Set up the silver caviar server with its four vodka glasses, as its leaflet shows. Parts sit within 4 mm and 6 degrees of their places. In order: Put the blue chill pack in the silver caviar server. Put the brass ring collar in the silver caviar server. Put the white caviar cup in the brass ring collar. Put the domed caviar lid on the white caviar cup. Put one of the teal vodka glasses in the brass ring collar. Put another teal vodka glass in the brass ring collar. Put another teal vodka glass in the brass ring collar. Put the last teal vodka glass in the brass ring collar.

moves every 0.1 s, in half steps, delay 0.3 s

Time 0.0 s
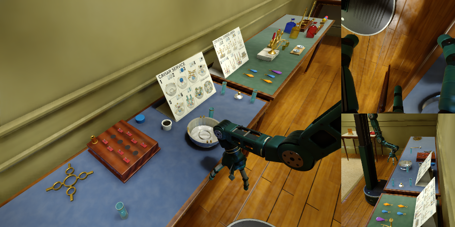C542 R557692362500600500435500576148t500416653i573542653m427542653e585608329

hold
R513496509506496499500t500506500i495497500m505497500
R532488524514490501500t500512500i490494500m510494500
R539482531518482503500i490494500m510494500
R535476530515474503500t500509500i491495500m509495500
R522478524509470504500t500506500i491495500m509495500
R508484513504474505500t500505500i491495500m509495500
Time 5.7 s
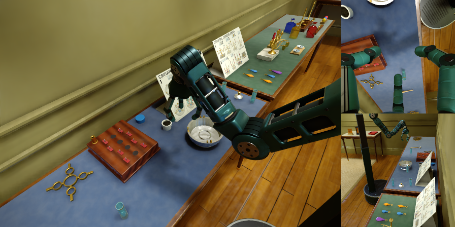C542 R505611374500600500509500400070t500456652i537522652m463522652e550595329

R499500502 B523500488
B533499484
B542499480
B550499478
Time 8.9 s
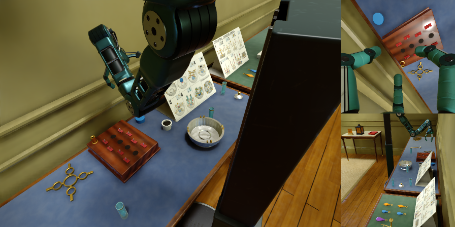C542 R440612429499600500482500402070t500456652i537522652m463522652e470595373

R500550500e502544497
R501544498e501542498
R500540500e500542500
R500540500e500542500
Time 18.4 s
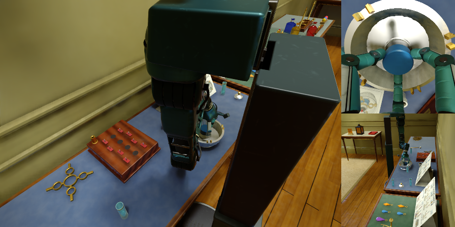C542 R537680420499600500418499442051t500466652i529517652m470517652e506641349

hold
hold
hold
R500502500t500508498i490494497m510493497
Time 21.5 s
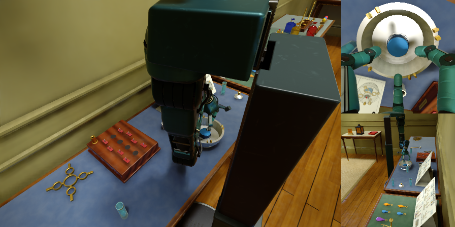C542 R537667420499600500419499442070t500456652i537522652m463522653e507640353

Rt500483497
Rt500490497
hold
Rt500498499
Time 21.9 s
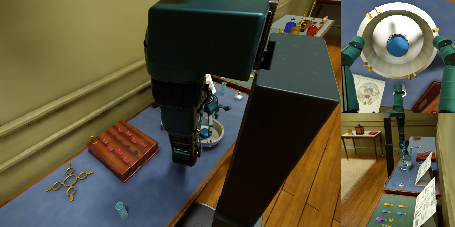C542 R537667420499600500419499442142t500422654i569540654m431540654e507640353

hold
R494492498500498500500t500511500i495497500m504498499
R479480495500494500500t500514500i490494500m509495499
R457476488500488500500t500513500i489494500m509495499
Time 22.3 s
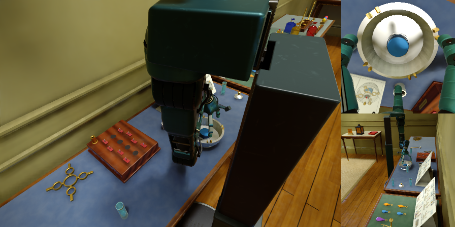C542 R537667420499600500419499442148t500415652i573542652m428542653e507640353

R431480479500482500500t500508500i490494500m510494500
R411486472500478500500t500505500i490494500m511494500
R402488471498474499500t500504500i490494500m511494500
R400488471498474499500t500505500i490494500m510494500
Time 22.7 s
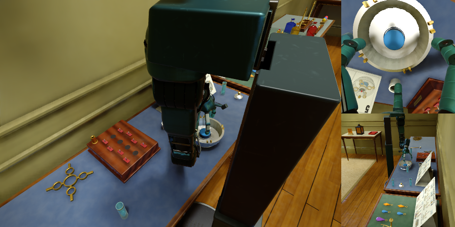C542 R530663418499600500422500437127t500429652i562536653m437537652e506640352

R397486472500472500500t500506500i490494500m511494500
R397486472500472503500t500508500i490494500m511494500
R396488469499474502500t500508500i490494500m511494500
R398492467499474502500t500509500i490494496m510494496
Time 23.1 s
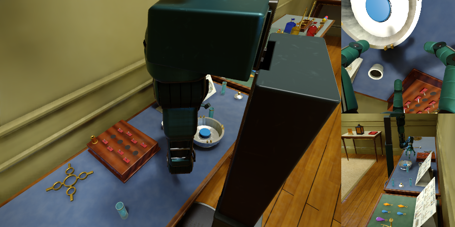C542 R512661413501600500434501425107t500434652i552530652m448530652e502641345

R399494466499472502500t500509500i490494491m510494491
R398496463498472503500t500509500i492495491m507496493
R399498461498472503500t500510498i495497493m505497493
R400500457499474502500t500512492i497498495m503498495
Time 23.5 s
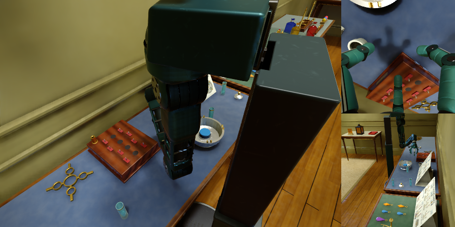C542 R487658405501600501452501412078t500445652i538522651m462522650e500642342

R403502454499474502500t500512489
R402502451499472502500t500506493
R404502448499472502500t500504496
R406500446499474502500t500502502i496497498m504497498
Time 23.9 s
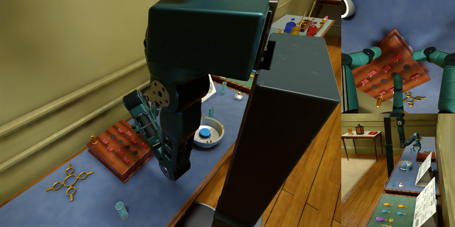C542 R466658396501600501471501404058t500459648i531518641m469518642e497642342

R408498446499474502500t500499501i501500500m499500500
R406496446499474502500t500501499i499499500m501499500
R406496446499474502500t500500497i502501501m498501501
R404496445499476502500
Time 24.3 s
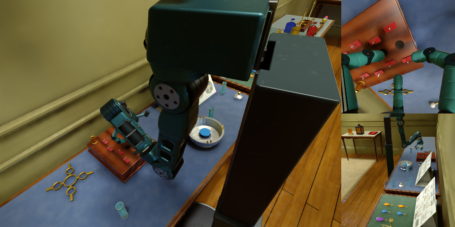C542 R446658385501600501491501400051t500465643i529517639m471517640e491641342

R407498445499476502500
R407504445499476502500
R408510446499478502500
R410520447499480502500
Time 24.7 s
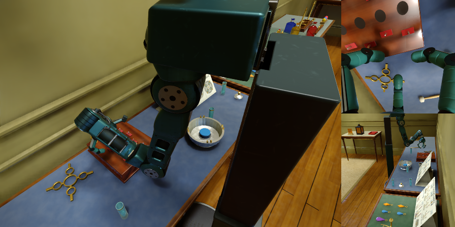C542 R429657374501600501507501400052t500465641i530517640m470517640e481639342

R412532448499480502500
R417546452499482502500
R422558458499484502500
R427566461498484503500
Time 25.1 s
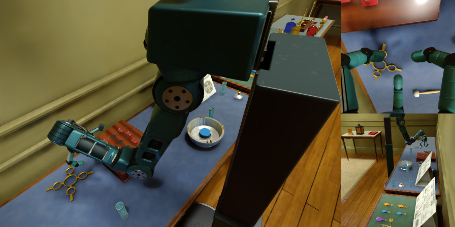C542 R407660361501600501526501403053t500465641i530517640m470517640e469635339

R430568464498484503500
R438562470499486502500
R450548476500490503500
R469530485500494503500
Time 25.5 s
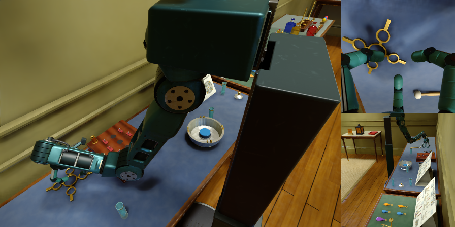C542 R390673352501600500538500407053t500465641i530517640m470517640e461632336

R488512493
R497502500
hold
hold
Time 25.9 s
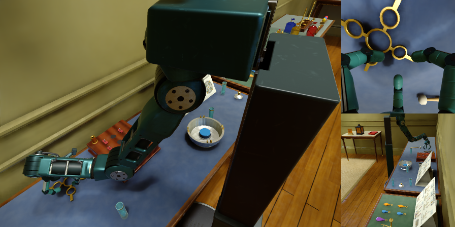C542 R381682347501600500544500410053t500465641i530517640m470517640e455628334

R500500500
R500504500
R498522499
R497542500
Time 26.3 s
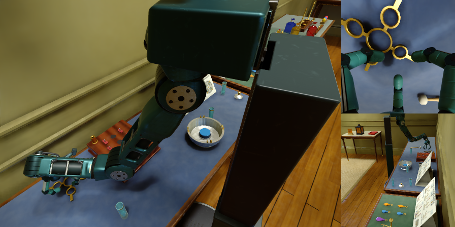C542 R381682347500600500544500410053t500465641i530517640m470517640e455627334

R497552500
R499552502
R500542500
R500532500t500502497i498499496m502499496
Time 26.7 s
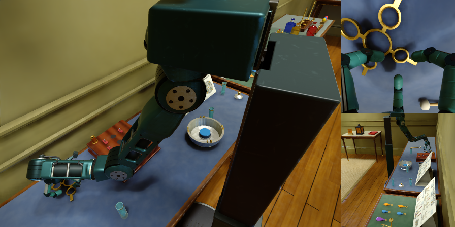C542 R381688347500600500544500410053t500465641i530517640m470517640e454627334

R500522500t500503498i497499499m502499499
R502516501t500508496i490494496m510494496
Rt500502499i499499500m501499500
R503508500t500504500i494497497m506496497
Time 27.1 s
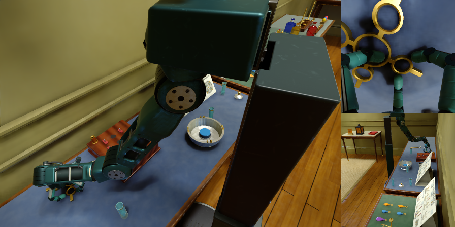C542 R380696347500600500544500410052t500465640i530517640m470517640e453626334

Rt500502500i495497497
Rt500507499i490494495m509495495
Rt500513495i482490489m517490489
Rt500516492i479488485m521488485
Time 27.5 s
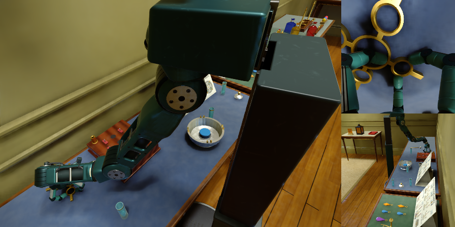C542 R380697347500600500544500410041t500470637i525514637m475514637e453626334

R501504498498500499500i478487485m522487485
hold
hold
hold
hold
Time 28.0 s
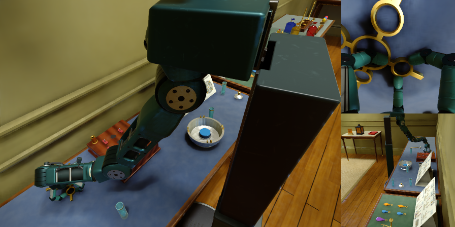C542 R380697347500600500544500410039t500472636i524514636m476514636e453626334

R503496500
R503484500
R500466500
R498454499
R500450500
R500452500
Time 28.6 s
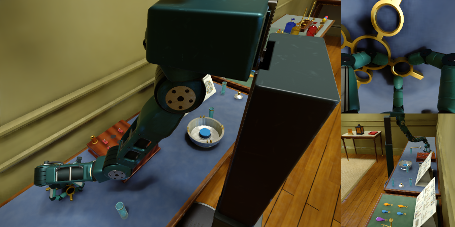C542 R380695347500600500544500410039t500473637i524514637m476514636e453627334

R500470500
hold
hold
R502482501
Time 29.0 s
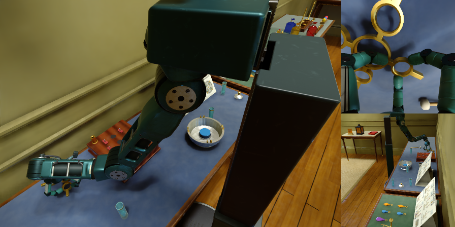C542 R380686347500600500544500410039t500473637i524514637m476514636e454627334

R504464501502502501500
R518442506502508501500
R533424512502514501500
R552420520502522501500
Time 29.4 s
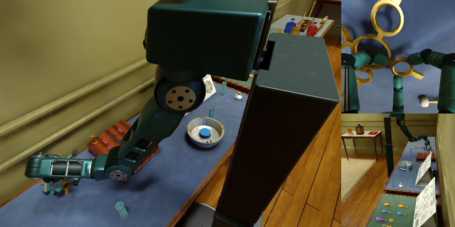C542 R381683347500600500544500410039t500473637i524514637m476514636e454627334

R569426531501526498500
R583444543501528498500
R588464552500528500500
R592482557500526497500i478489485m522488485
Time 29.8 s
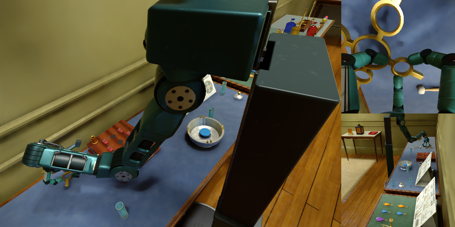C542 R387670349499600500534501406039t500473637i524514637m476514637e458630335

R592494560500524497500i478489485m522488485
R594502561501522498500i478489485m522488485
R594504561501522498500i478489485m522488485
R594502561501524498500i478489485m522488485
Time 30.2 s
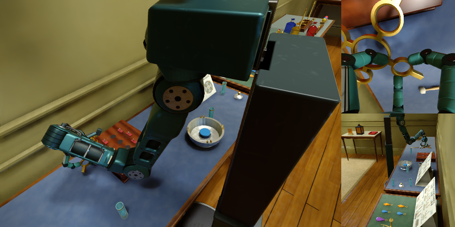C542 R405661360499600500515500401039t500473637i524514637m476514637e467634338

R594502558501526498500i477489485m522488485
R594502558501526498500i477489485m522489485
R592500557501528498500i477489485m523489485
R593500555503530500500i477489485m523489485
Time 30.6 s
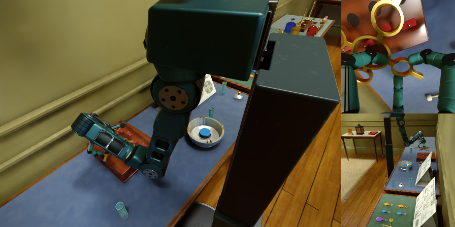C542 R428662374499600500496499400039t500473637i524514637m476514637e480639341

R596500555503532500500t500515491i477489485m523489485
R596500552501534498500i477489485m523489485
R594500551501538498500i477489485m523489485
R590500546502538497500i477489484m523489484
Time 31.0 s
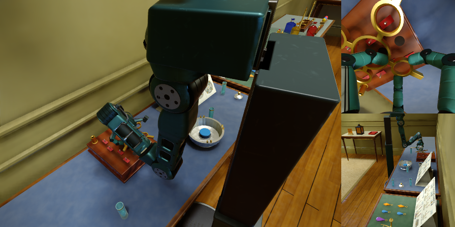C542 R448662386498600500475499403039t500473637i524514637m476514637e491641342

R585498542502538497500i477489485m523489485
R583500538501538498500i477489485m523489485
R580502536501538498500i477489485m523489485
R580506533501538498500i477489485m523489485
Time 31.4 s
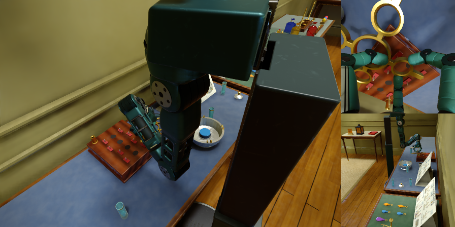C542 R465662396499600500452499412039t500473637i524514637m476514637e496642342

R578506532502538497500i477490485m523489485
R578508529502538497500i477490485m523489485
R576510528501538498500i477490485m523489485
R577512527501538498500i477490485m523489485
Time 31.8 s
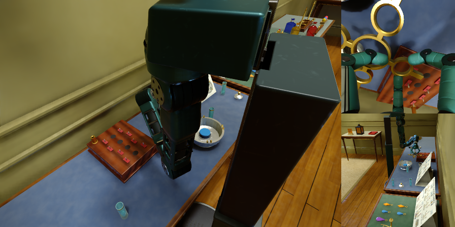C542 R485663404498600500427498431039t500473637i524514637m476514637e498642343

R574512527501538498500i477490485m523489485
R576512528500538497500i477490485m523489485
R576512528500538497500i477490485m523489485
R574514527501538498500i477490485m523489485
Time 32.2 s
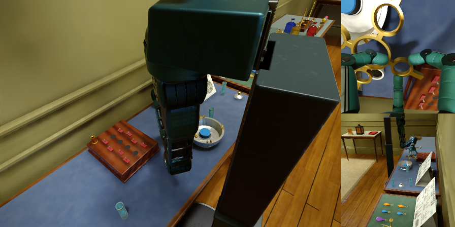C542 R501666410498600500411499454039t500473637i524514637m476514637e500641345

R570514526501536498500i477490485m523489485
R556512521500528497500i477490485m523490485
R541510515501522496500i477490485m523490485
R521506508i477490485m523490485
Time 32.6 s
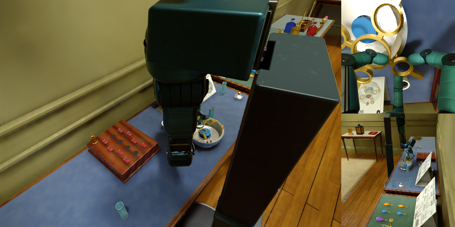C542 R517669416498600500402498481039t500473637i524514637m476514637e502640352

R506500502501504498500i477490485m523490485
R500498500i477490485m523490485
Ri477490485m523490485
R500502500i477490485m523490485
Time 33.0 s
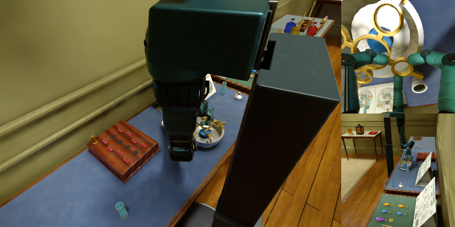C542 R525671418499600500400499494039t500473637i524514637m476514637e504639356

R500516503500498497500i477490485m523490485
R501530506i477490485m523490485
R500530503500498497500i477490485m523490485
R500524500i476490485m523490485
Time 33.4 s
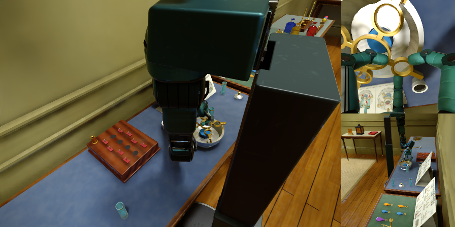C542 R525672418499600500400499494039t500473637i524514637m476514637e504639356

R500520500i476490485m523490485
R500516500i476490485m523490485
Ri476490485m523490485
Ri476490485m523490485
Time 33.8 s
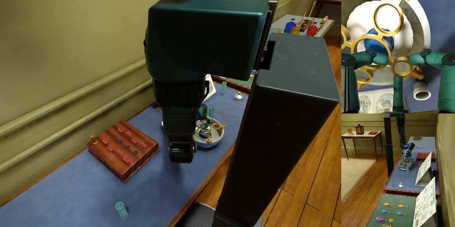C542 R525678419501600500400501493039t500473637i524514637m476514637e503640355

R500500500i476490485m523490485
Ri476491485m524490485
R500500500500500500500t500512493i481492489m519492489
Rt500504498i493497497m507497497
Rt500499500i500500501m500500501
Rt500498500i501501500m499501500
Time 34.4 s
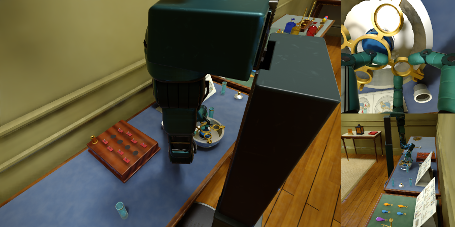C542 R525680419500600500400500493039t500473637i524514637m476514637e503640354

Rt500498500i502501500m498501500
Rt500498500i502501500m498501500
Rt500495501i505503502m495503502
Rt500495502i505503503m495503503
Ri503502502m497502502
Rt500499501
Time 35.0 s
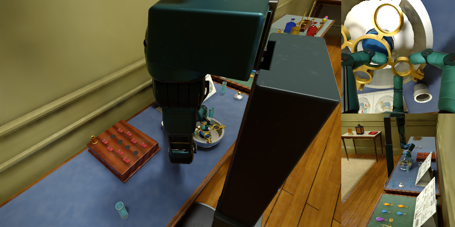C542 R525680419500600500400500493043t500470637i526515637m474515637e503640354

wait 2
Rt500500501
hold
R500496500
R500476500
R500454500
